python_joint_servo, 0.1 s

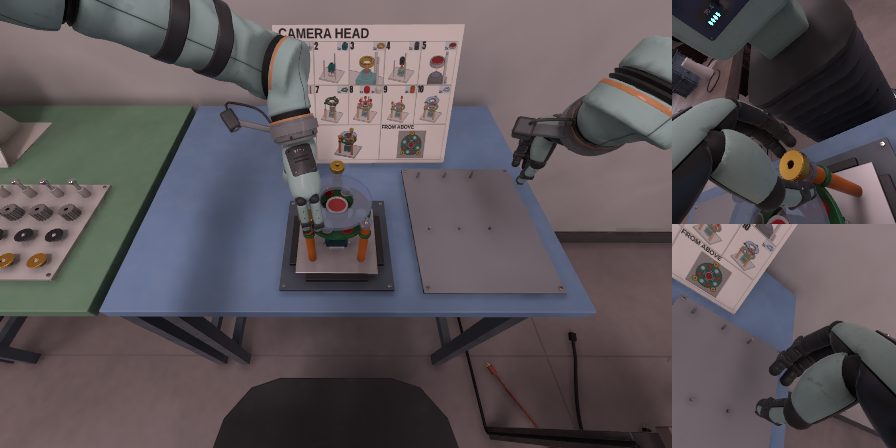R joints 124 90 -113 133 -136 82 -112, 447 -287 203, 0 0 -100, 94 -35 0, 23, tips 13 22 105, 20 57 105, 5 57 105. L joints 127 36 -126 91 -33 83 33, 398 47 155, 0 0 -100, 93 38 0, 34, tips 13 -16 105, 20 -63 105, 5 -62 106. Torso joints 250. Base. Head 0 48. Camera 131 0 508, 57 0 -82, 0 -100 0
right.servo_j([2.165, 1.579, -1.969, 2.313, -2.368, 1.438, -1.961])
right.gripper.move(0.023)
right.move_thumb(0.013, 0.022, 0.105)
right.move_index(0.020, 0.057, 0.105)
right.move_middle(0.005, 0.057, 0.105)
left.servo_j([2.223, 0.624, -2.193, 1.582, -0.580, 1.443, 0.573])
left.gripper.move(0.034)
left.move_thumb(0.013, -0.016, 0.105)
left.move_index(0.020, -0.063, 0.105)
left.move_middle(0.005, -0.062, 0.106)
torso.move(0.250)
base.move(0.000, 0.000, 0.000)
head.move(-0.001, 0.839)

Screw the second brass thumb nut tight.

right.servo_j([2.165, 1.580, -1.969, 2.314, -2.368, 1.438, -1.961])
right.move_index(0.020, 0.058, 0.105)
right.move_middle(0.005, 0.058, 0.105)
left.servo_j([2.214, 0.513, -2.152, 1.485, -0.822, 1.712, 0.201])
left.gripper.move(0.035)
left.move_thumb(0.013, -0.015, 0.105)
left.move_middle(0.005, -0.063, 0.106)
head.move(-0.002, 0.837)
